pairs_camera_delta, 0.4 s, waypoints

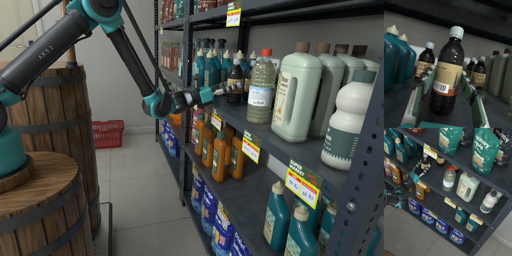R 180 -188 1036, 93 -33 13, 24 34 -91, 59. Camera 1130, 4 -94 -34

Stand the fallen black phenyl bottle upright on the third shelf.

position x=+0 y=+9 z=+3 rotation rx=+0.4 ry=+0.0 rz=+0.1 grip=-11
